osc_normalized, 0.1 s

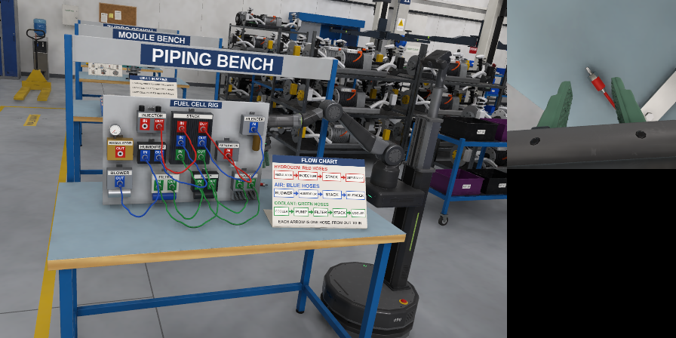R 741 -76 116, -22 23 -95, 70 71 1, 43. Base. Camera 1552 1924 753, -34 -89 -30, -94 32 11

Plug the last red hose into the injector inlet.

[0.044, -0.020, -0.074, 0.009, 0.014, 0.040, 0.21, 0.000, 0.000, 0.000]
